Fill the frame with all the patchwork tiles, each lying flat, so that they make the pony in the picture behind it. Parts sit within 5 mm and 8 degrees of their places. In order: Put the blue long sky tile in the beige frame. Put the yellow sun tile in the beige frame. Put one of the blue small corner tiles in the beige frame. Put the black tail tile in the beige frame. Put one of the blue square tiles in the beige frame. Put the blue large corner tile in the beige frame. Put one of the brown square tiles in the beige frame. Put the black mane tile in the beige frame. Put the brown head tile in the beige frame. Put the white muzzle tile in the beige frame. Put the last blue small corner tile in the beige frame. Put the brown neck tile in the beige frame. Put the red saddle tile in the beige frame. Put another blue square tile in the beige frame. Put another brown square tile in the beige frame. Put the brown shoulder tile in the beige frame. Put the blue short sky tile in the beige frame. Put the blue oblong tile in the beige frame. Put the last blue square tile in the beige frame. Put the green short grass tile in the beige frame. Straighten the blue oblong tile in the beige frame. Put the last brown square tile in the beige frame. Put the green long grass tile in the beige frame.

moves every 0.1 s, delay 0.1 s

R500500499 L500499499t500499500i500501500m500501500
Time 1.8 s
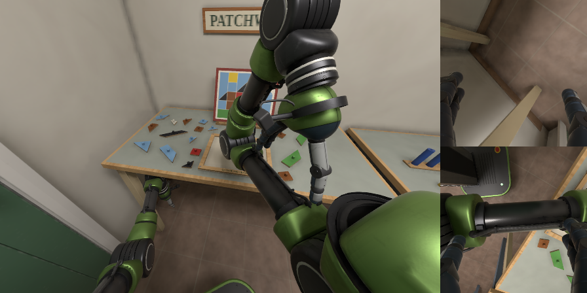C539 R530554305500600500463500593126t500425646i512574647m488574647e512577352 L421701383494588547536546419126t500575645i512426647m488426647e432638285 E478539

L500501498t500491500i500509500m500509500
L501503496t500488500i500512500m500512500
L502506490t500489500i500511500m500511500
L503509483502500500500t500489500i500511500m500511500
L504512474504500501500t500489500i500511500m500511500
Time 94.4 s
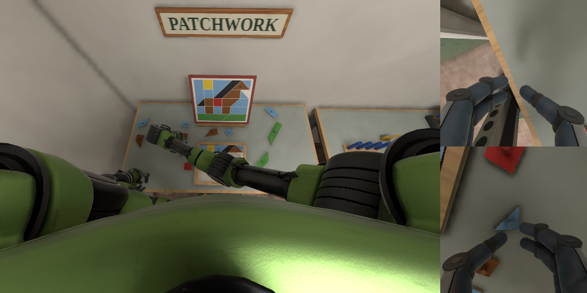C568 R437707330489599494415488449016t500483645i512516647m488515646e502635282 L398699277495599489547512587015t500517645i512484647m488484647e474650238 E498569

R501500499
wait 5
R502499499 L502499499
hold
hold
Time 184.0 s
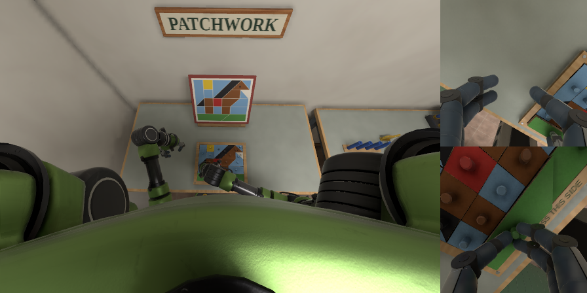C568 R483710289505600492567490426002t500490646i512512647m488506646e571654246 L436687318489599495590512543042t500530645i512472647m488471646e446654233 E498569

R500505500
R500504499
R500502499
hold
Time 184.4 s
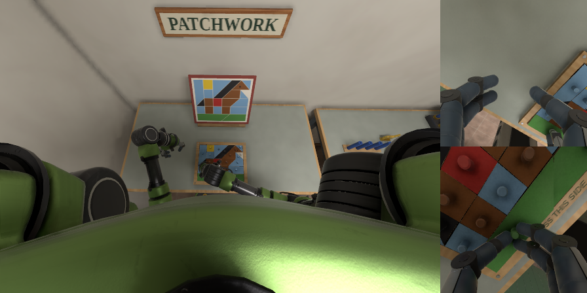C568 R483712289505600492567491426002t500490646i512512647m488506646e571654245 L436687318489599495590512543042t500530645i512472647m488471646e446654233 E498569

Rt500504498
Rm500499500
hold
R501500499t500505498i500495498m500499499
R501499499
R500498500
R500498501t500504498i500496498
R500499501502500500500t500503499i500496499m500501501
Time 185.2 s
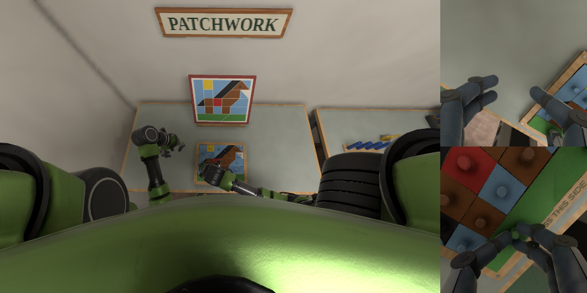C568 R483711289505600492567490426001t500491645i512512647m488505645e571654245 L436687318489599495590512543042t500530645i512472647m488471646e446654233 E498569

R500500499505500500500
R500502497508500500500t500502499
R500502496510500500500i500495498
R500502496509500500500
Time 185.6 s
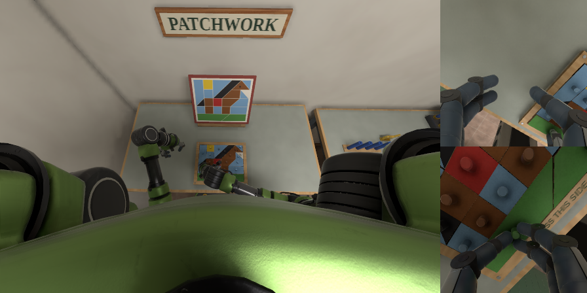C568 R483712289505600497567494426002t500490645i512513647m488506646e572654246 L436687318489599495590512543042t500530645i512472647m488471646e446654233 E498569

R500501497507500500500
hold
hold
hold
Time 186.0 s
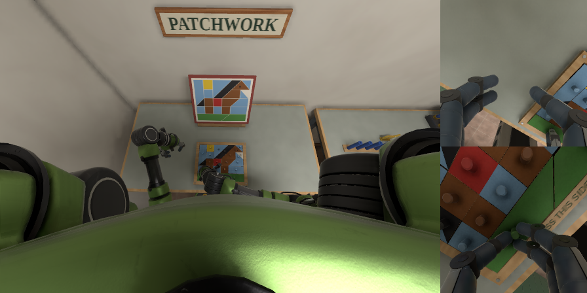C568 R483712289505600505567500426002t500490645i512512647m488506646e574653247 L436687318489599495590512543042t500530645i512472647m488471646e446654233 E498569

hold
Rt500502500i500498500
R500501499t500501500i500500501
Rt500498500i500501500m500502500
Rt500497499i500503499m500503500
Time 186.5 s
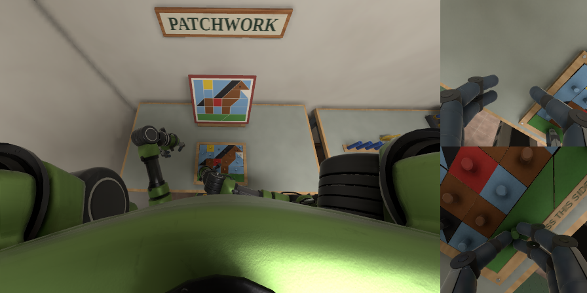C568 R483712289505600505567500426003t500490646i512513648m488506646e574653247 L436687318489599495590512543042t500530645i512472647m488471646e446654233 E498569

R501500500t500495500i500504499m500505500
R501498500t500494500i500505499m500507500
R501491500t500494501i500502500m500507501
R501484500t500497500i500499500
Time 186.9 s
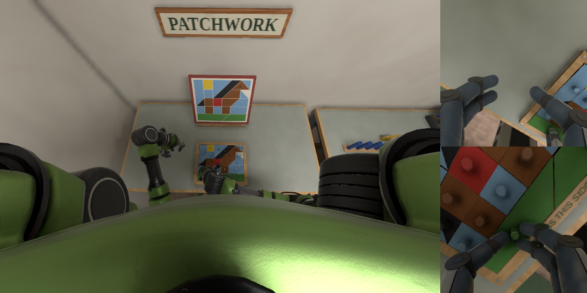C568 R483712289505600505567500426013t500484645i512517646m488512646e574653247 L436687318489599495590512543042t500530645i512472647m488471646e446654233 E498569

R507477501500503500500
R516474504499508500500t500496500i500503500m500506500
R535475511498518500500t500488500i500512500m500514500
R552479517497527500500i500512500
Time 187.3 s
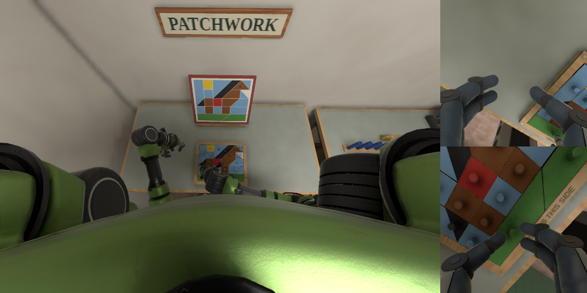C568 R487705290505600504563500422020t500480646i512518647m488517646e576653246 L436687318489599495590512543042t500530645i512472647m488471646e447654233 E498569

R570482523497536500500
R579482526496541500500
R585482527496544500500
R586482527496544500500
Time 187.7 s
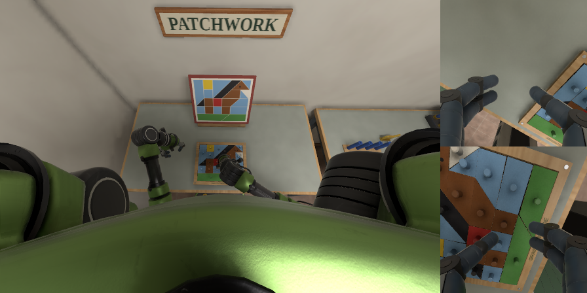C568 R509698297505600497527496404041t500471645i512528647m488528647e582649236 L436687318489599495590512543042t500530645i512472647m488471646e446654233 E498569

R585483526497543501500
R583483526497542501500
R582484525498541501500
R581484525498540501500
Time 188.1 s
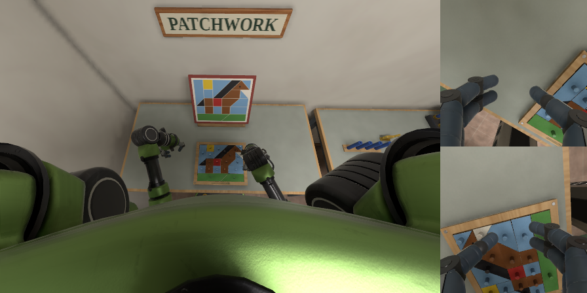C568 R537693306499600491478491403041t500470645i512529647m488529647e572647218 L436687318489599495590512543042t500530645i512472647m488471646e446654233 E498569

R573485522498536501500
R562488518499531501500
R543492513499521500500 L500500500
R525495507500512499500
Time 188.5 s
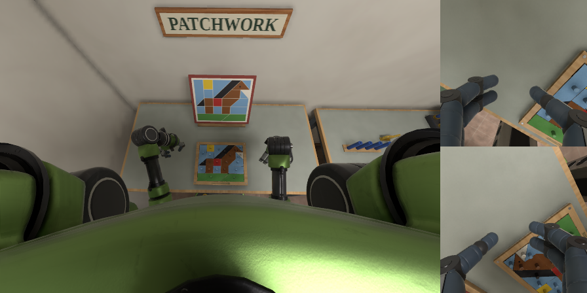C568 R560688313492599490441488420041t500470645i512529647m488529647e553650220 L436687318489599495590512543042t500530645i512472647m488471646e446654233 E498569

R511497503500505499500
hold
hold
hold
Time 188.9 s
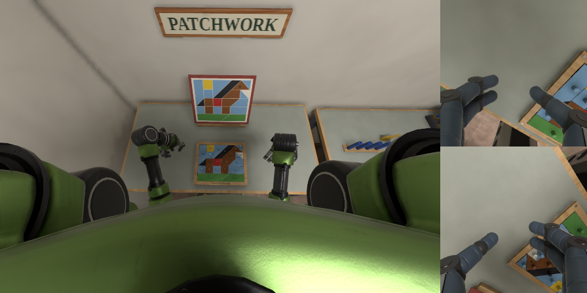C568 R565687315492599491436488424041t500470645i512529647m488529647e549651223 L436687318489599495590512543042t500530645i512472647m488471646e446654233 E498569

R500500500
hold
hold
hold
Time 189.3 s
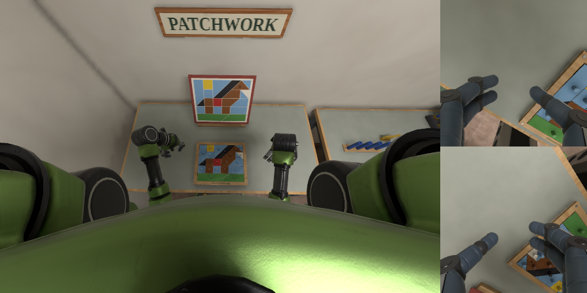C568 R565687315492599491436488424041t500470645i512529647m488529647e550651223 L436687318489599495590512543042t500530645i512472647m488471646e446654233 E498569

hold
hold
hold
hold
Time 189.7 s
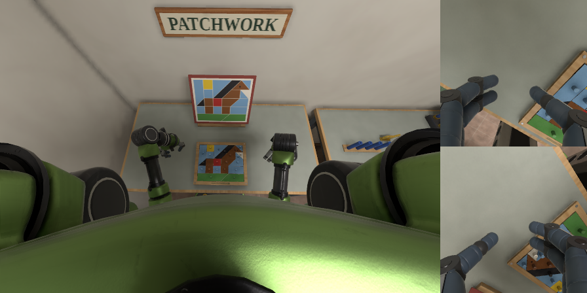C568 R565687315492599491436488424041t500470645i512529647m488529647e550651223 L436687318489599495590512543042t500530645i512472647m488471646e446654233 E498569

done
